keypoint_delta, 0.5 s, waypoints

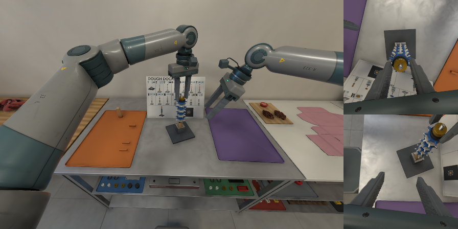R 169 331 425, -42 91 7, 15 0 99, 74. L 51 315 517, 0 100 1, -90 0 -44, 41. Base. Head 1 40. Camera 589, 0 64 77, 100 0 0

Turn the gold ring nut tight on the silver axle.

R500500500500500500500500500 L501500500558500466439500534 B500500500 E501500
